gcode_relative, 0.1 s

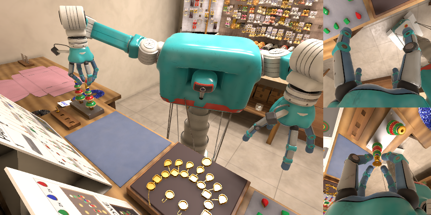R 348 -432 145, 1 0 -100, -84 54 -1, 30, tips 0 -21 123, 22 0 123, 0 22 123, -22 0 123. L 485 202 120, -1 0 -100, 0 -100 0, 126, tips 0 73 123, 73 0 123, 0 -73 123, -73 0 123. Base. Camera 893 -3 431, -83 -20 -53, -25 97 3

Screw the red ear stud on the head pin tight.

T1 G91 G1 X0.3 Y-0.4 Z0.4 A0.0 B0.0 C0.6 S19.9
